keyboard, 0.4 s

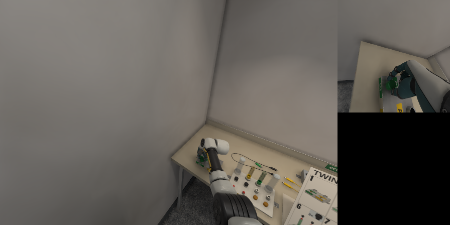R 219 663 568, 0 100 0, -29 0 96, 5, tips 3 31 125, 28 58 125, 7 45 69, -10 41 62, -21 41 57. Base. Camera 719, 0 49 87, 100 0 0

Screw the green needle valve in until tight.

> x5 thumb 4 1 -3 index -4 2 -1
